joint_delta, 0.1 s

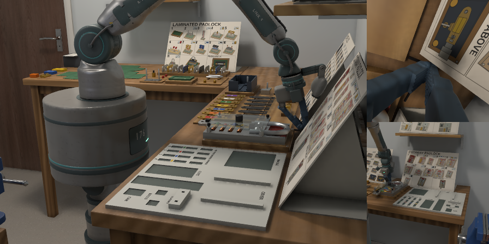R joints -8 47 94 0 23 90, 681 89 12, 26 4 -96, 96 13 26, 0. Torso joints 213. Base. Camera 748 -1232 423, -32 90 -29, 95 32 -3

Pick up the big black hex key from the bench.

R500498500500531501500 B500500500
